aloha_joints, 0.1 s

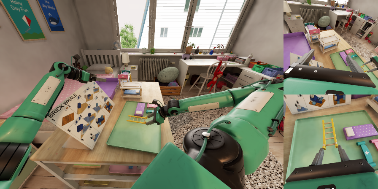R joints 63 108 -92 136 -110 23 -1, 392 -406 72, 60 32 -73, 56 -82 10, 49. L joints 83 -16 -45 38 -94 63 -43, 732 -276 320, 10 -88 -47, -99 -12 1, 110. Torso joints 509. Base. Head -45 34. Camera 106 -55 581, 59 -59 -55, -71 -71 0
[1.442, -0.277, -0.781, 0.668, -1.635, 1.101, -0.745, 1.00, 1.107, 1.887, -1.599, 2.380, -1.913, 0.399, -0.015, 0.44, 0.509, 0.000, 0.000, 0.000, -0.785, 0.592]

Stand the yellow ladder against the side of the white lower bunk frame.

[1.442, -0.277, -0.781, 0.666, -1.635, 1.101, -0.746, 1.00, 1.179, 1.884, -1.458, 2.393, -1.816, 0.605, -0.151, 0.35, 0.509, 0.000, 0.000, 0.000, -0.784, 0.592]
